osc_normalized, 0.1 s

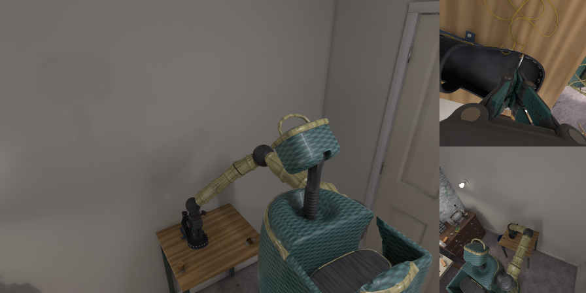R 726 186 112, 0 -3 -100, -99 -12 0, 1. Camera -470 522 1313, 82 -35 -45, -42 -91 -5

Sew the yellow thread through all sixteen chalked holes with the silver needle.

[0.001, -0.014, -0.024, -0.031, -0.010, -0.001, 1.00]
